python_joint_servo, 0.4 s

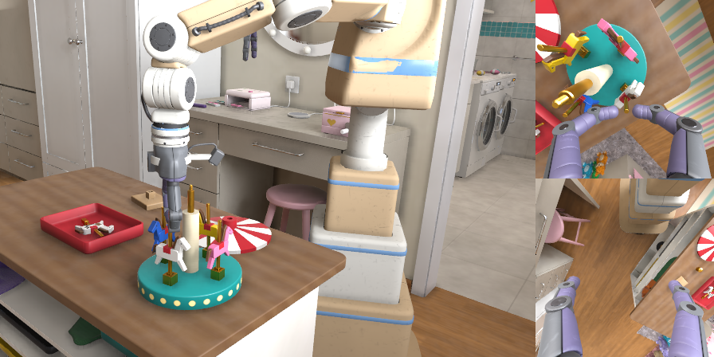R joints 127 23 -103 105 -83 32 80, 364 -186 1093, 0 0 -100, 0 100 0, 126, tips 0 -74 146, 0 74 147. L joints 95 66 -122 68 -64 11 31, 352 581 843, 0 0 -100, -43 90 0, 17, tips 0 18 129, 0 -16 130. Torso joints 523. Base. Camera 96 1317 1177, 12 -95 -30, -99 -14 5
right.servo_j([2.212, 0.403, -1.798, 1.834, -1.450, 0.558, 1.399])
right.gripper.move(0.126)
right.move_thumb(0.000, -0.074, 0.146)
right.move_index(0.000, 0.074, 0.147)
left.servo_j([1.650, 1.145, -2.128, 1.195, -1.109, 0.199, 0.538])
left.gripper.move(0.017)
left.move_thumb(0.000, 0.018, 0.129)
left.move_index(0.000, -0.016, 0.130)
torso.move(0.523)
base.move(0.000, 0.000, 0.000)

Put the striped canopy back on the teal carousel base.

right.servo_j([2.212, 0.403, -1.799, 1.832, -1.450, 0.558, 1.397])
left.servo_j([1.714, 1.074, -2.076, 1.234, -1.217, 0.183, 0.626])
left.gripper.move(0.045)
left.move_thumb(0.000, 0.032, 0.130)
left.move_index(0.000, -0.031, 0.130)
